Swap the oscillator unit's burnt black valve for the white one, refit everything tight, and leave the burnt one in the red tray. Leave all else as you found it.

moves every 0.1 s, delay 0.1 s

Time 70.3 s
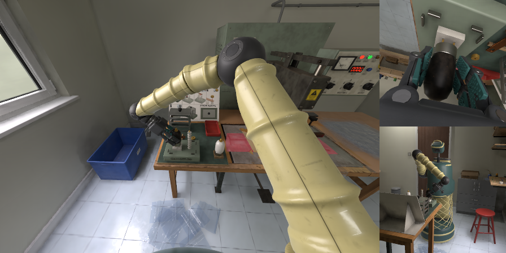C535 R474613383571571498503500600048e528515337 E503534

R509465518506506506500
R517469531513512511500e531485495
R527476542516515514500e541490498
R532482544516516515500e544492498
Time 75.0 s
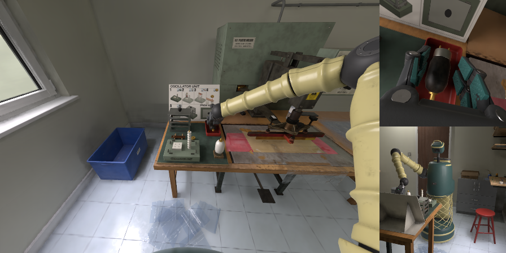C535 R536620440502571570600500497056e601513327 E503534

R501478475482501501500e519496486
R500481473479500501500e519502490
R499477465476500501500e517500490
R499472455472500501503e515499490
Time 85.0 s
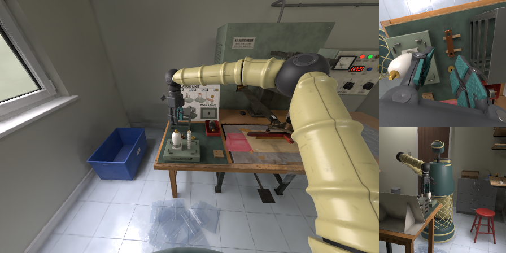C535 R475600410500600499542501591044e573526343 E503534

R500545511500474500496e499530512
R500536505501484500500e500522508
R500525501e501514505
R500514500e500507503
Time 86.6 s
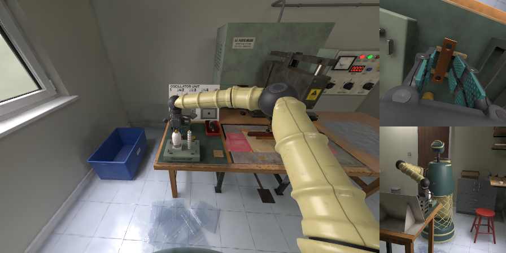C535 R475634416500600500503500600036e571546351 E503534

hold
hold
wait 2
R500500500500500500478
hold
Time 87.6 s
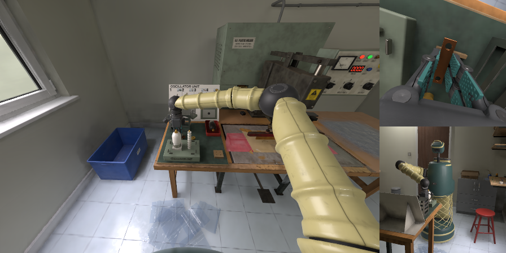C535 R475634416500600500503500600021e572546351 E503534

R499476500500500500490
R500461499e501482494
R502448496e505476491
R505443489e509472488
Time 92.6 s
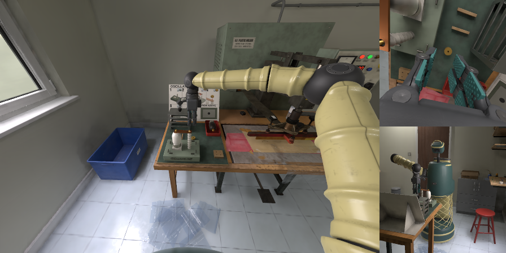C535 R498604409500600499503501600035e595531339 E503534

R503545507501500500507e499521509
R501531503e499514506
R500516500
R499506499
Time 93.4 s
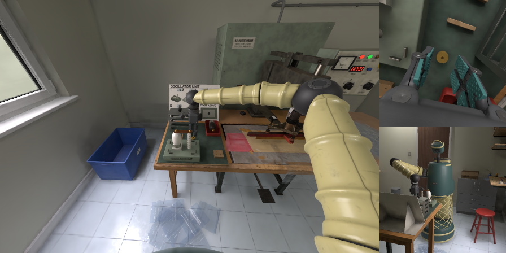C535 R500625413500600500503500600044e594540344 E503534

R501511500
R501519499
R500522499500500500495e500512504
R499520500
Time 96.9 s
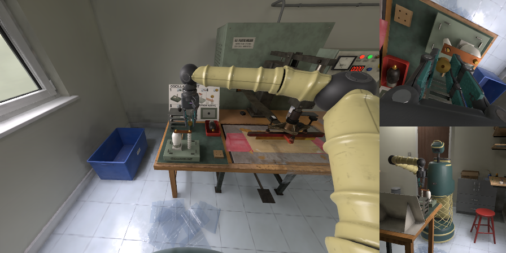C535 R495589387500600501400500492024e604534337 E503534

R499508494
hold
hold
hold
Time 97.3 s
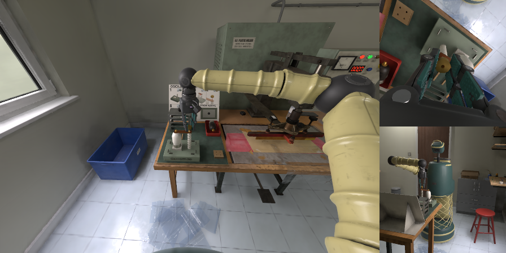C535 R494592382500600500403500475024e605536337 E503534

R499501500
hold
R500502500
R500504500
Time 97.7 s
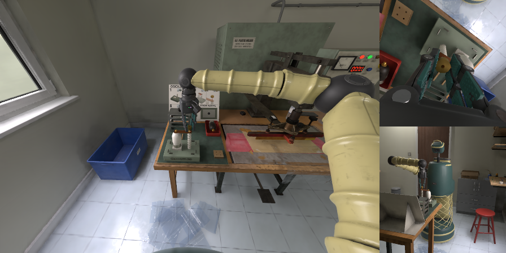C535 R494593382500600500403500475024e605536337 E503534

R500505500
R500505500
R500505499
R499504499
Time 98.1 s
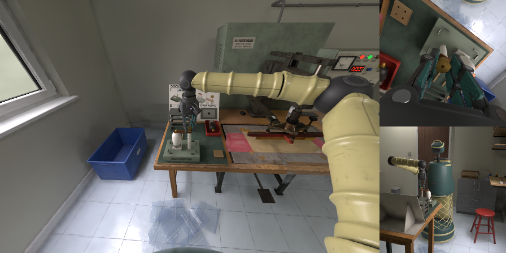C535 R494595382500600500403500475024e605537337 E503534

R499503500
hold
R499499500
hold
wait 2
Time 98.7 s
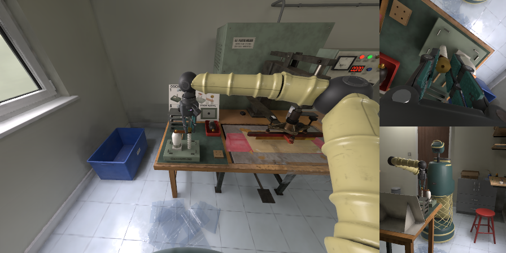C535 R494596382500600500403500475024e605537337 E503534

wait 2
R499500500500521500500
R499500500500543500500e497485495
R499500500501551500500e497485495
R499500500501552500500
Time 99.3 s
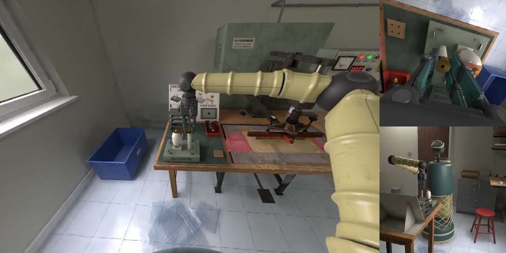C535 R494596382500600500401500516024e605534337 E503534

R499500500500553500500e495483494
R499500500500553499500
R499500500501554499500e494481493
R499500500501554499500
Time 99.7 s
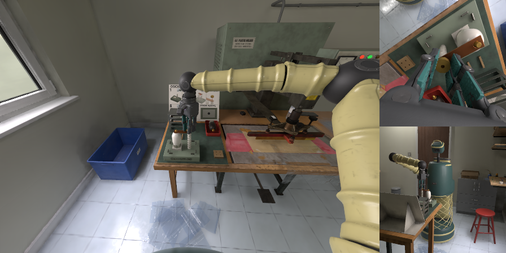C535 R494596382500600500442500582024e603526334 E503534

R499500500500554499500e492479492
R499500500500554499500
R499500500500554499500e490478491
R499500500500554499500
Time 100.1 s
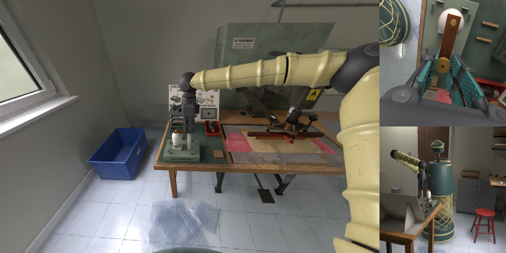C535 R494596382500600500520500598024e600517330 E503534

R500500500500554499500e488477489
R499500500500554499500e487478489
R499500500500555499500
R499501500501556499500e482474487
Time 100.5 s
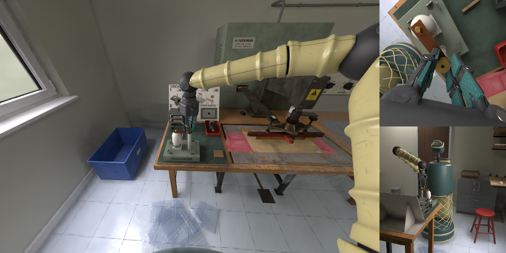C535 R494596382499600499585501553024e595508326 E503534

R500501500501556499500
R500501500500556499500e478473485
R500501499500557499500e476473484
R500501499500557499500
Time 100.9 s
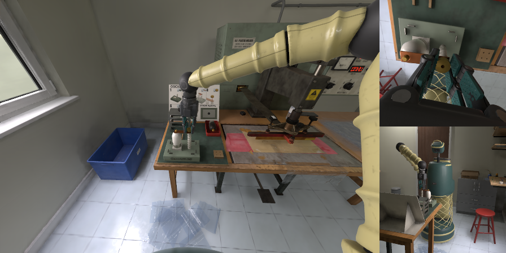C535 R494596382499600500596501471024e587496319 E503534

R500501499500557499500e470473482
R499501499500557499500
R500501499500551499500e468478483
R500500499500530499500
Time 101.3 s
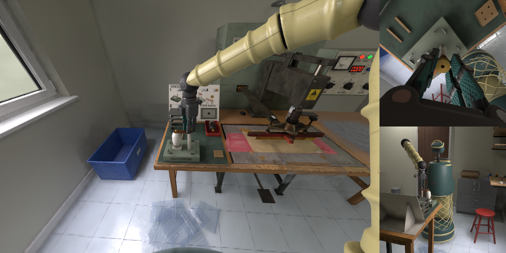C535 R494597382499600500541500409024e574485312 E503534

R500500500500510499500
hold
hold
R500501500500500499515
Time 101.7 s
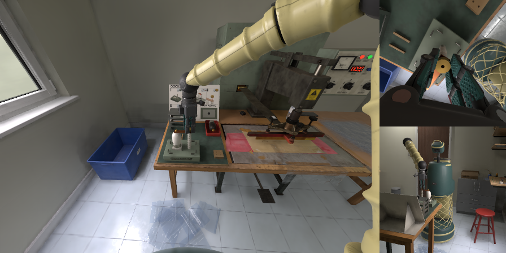C535 R494597382499600500525500403024e570482309 E503534

R500501500500500500511
hold
hold
R499499499500495499500
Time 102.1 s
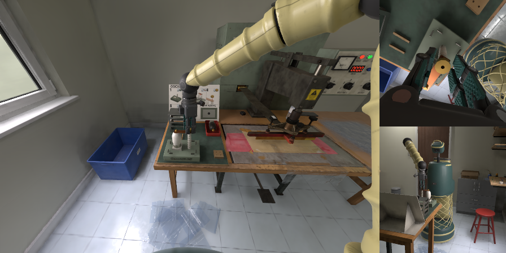C535 R494597382499600500525500403035e570482309 E503534

R499499499500474499500e516511510
R500500500500453500500
R502501501499445501500e534526519
R500500500499443500500e531528519
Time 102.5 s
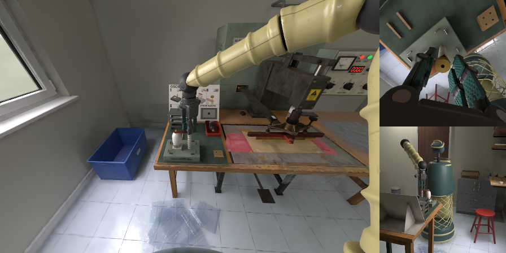C535 R494597382500600500567500425035e576486312 E503534

R499500500500443500500
R500500500500443500500e525528517
R500500500499443500500
R500500500499444500500e520528515
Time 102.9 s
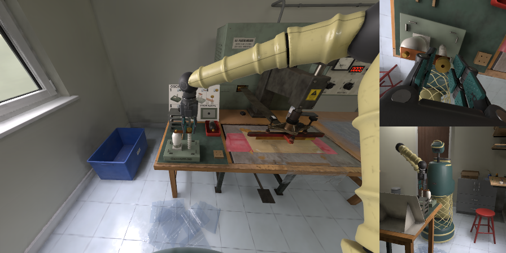C535 R494596382500600500600500491035e588498320 E503534

R499500500500445500500
R500500500500446500500e516525513
R500500500500446500500
R500501500499446500500e512524511
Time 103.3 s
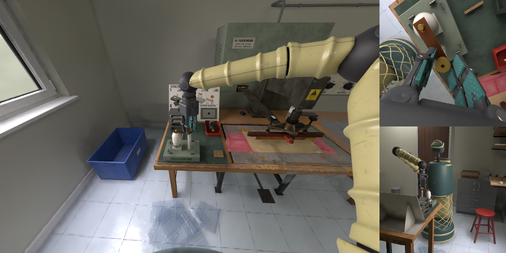C535 R494596382500600500566500575035e596509326 E503534

R499500499499446500500
R499500500499446500500e510523510
R500500500500446500500
R500501500500446500500e509522509
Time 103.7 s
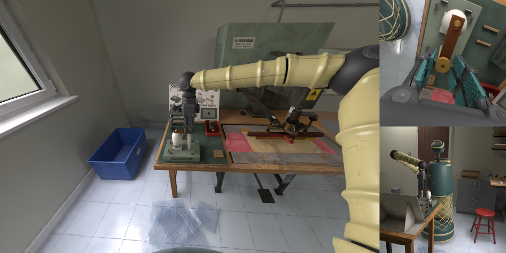C535 R494596382500600500501500600035e600519331 E503534

R500500499500446500500
R500500500499446500500e507521508
R499500500499446500500
R499500500500447500500e505520507
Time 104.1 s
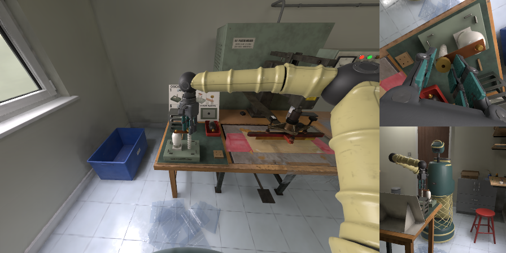C535 R494596382500600500421500562035e604528334 E503534

R499499499500448500500
R500500500499449500500e503517506
R500500500499455500484
R500500500500474501500
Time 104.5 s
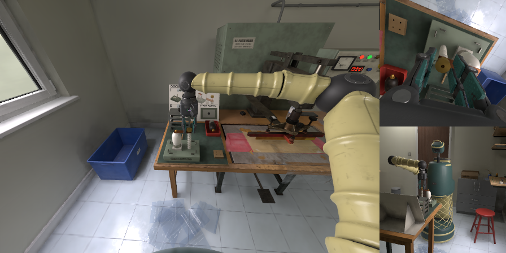C535 R494596382500600500401500489035e605535337 E503534

hold
hold
R500500500500507500500
R500500500500526499492e499494498
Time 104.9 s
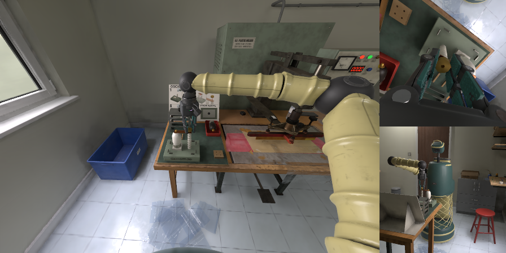C535 R494596382500600500403500475024e606537337 E503534

R500500500500544499500
R500500500500551500500e497485495
R500500500500552499500
R500500500500553499500e495482494
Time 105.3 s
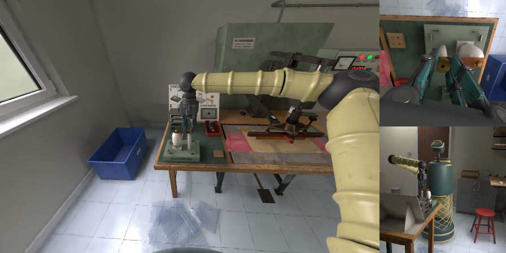C535 R494596382500600500408500538024e605533336 E503534

R500500499500554499500
R500500500500554499500e494481493
R500500499500554499500
R500500500500554499500e492480492
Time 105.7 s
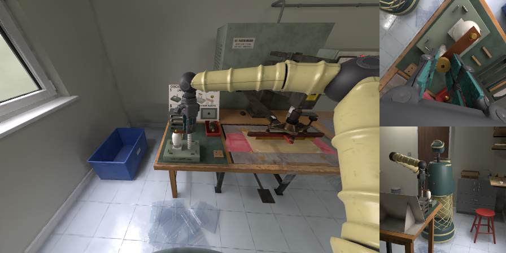C535 R494596382499600500464500593024e603525333 E503534

R500500500500554499500
R500500500500554499500e490479491
R500501499500554499500
R500501500500554499500e488477490
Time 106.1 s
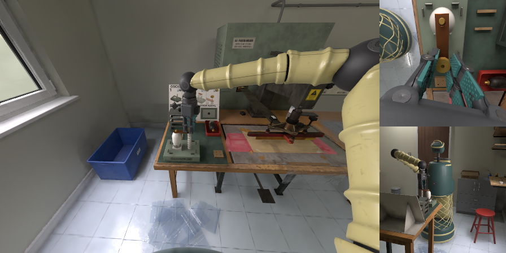C535 R494596382499600500543500590024e599515329 E503534

R500501500500554499500e486477490
R500501500500555499500e485476489
R500501499500556499500
R500501499500556499500e480474486
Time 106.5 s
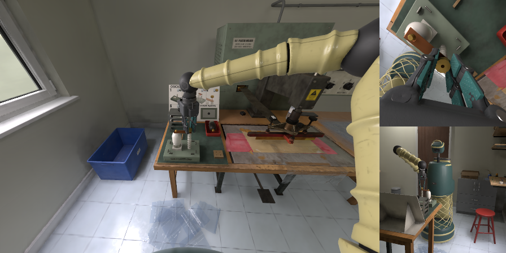C535 R494597382499600500595501530024e594505324 E503534

R500501499500557499500
R500501500500557499500e475474485
R500501499500557499500
R500501499500557499500e470474483
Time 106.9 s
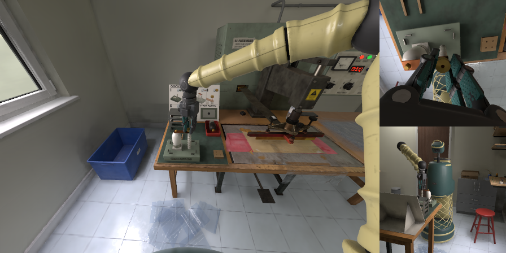C535 R494597382499600500585501447024e585494318 E503534

R500501499500557499500
R500501500500548499500e470479484
R500501500500526499500
hold
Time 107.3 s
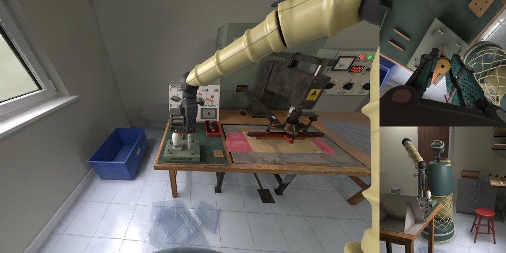C535 R494597382500600500527500404024e573483310 E503534

hold
R500500500500500500500
hold
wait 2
R500500500500500500514
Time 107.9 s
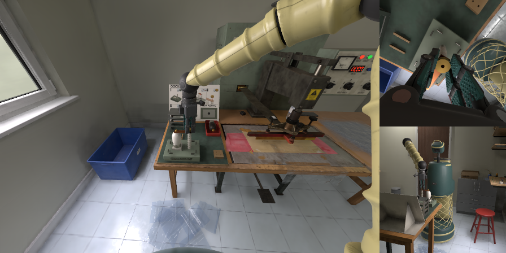C535 R494597382499600500524500403024e571482309 E503534

R500500500500500500511
hold
hold
R499500500500499500500
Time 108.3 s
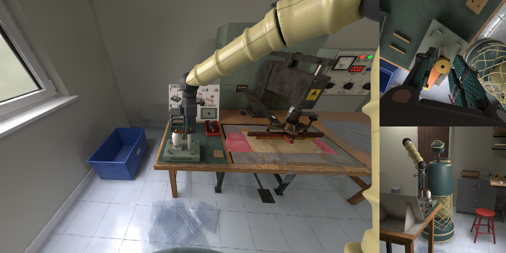C535 R494597382499600500524500403035e571482309 E503534

R499500500500484500500
R500500499500462499500e522517513
R501500499499448500500
R501501500499444500500e531527520
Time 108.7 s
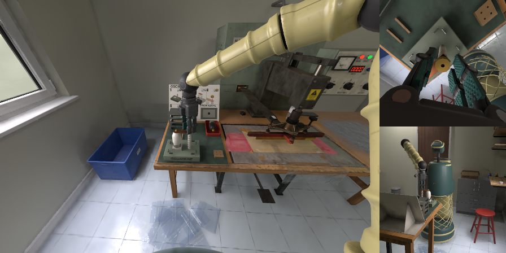C535 R494596382500600500549500413035e576485312 E503534

R499500500500443500500
R499500500500443500500e525528517
R499500500499443500500
R500501500499443500500e521529516
